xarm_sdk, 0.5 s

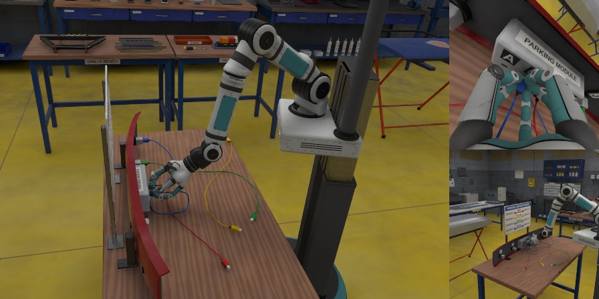R 597 333 80, 76 25 -60, 12 -96 -25, 18, tips 0 -17 142, 13 -4 140, 9 12 141, -7 18 142, -16 -10 142. Base. Camera 311 1441 910, 4 -87 -50, -99 -8 7
arm.set_servo_cartesian([597.0, 332.9, 80.4, -157.5, -49.7, -10.2])
arm.set_gripper_position(97)
arm.move_thumb(0.0, -17.5, 141.7)
arm.move_index(13.4, -4.0, 140.4)
arm.move_middle(8.7, 11.5, 140.7)
arm.move_ring(-7.4, 17.5, 142.4)
arm.move_little(-16.2, -9.8, 142.4)
base.move(0.0, 0.0, 0.0)

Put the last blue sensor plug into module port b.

arm.set_servo_cartesian([600.2, 334.7, 82.9, -154.5, -53.2, -13.5])
arm.set_gripper_position(77)
arm.move_thumb(0.0, -17.6, 141.7)
arm.move_index(14.2, -4.3, 140.8)
arm.move_middle(8.6, 11.2, 140.5)
arm.move_ring(-7.8, 11.2, 140.2)
arm.move_little(-12.8, -4.4, 140.3)
base.move(0.1, 0.1, 0.0)
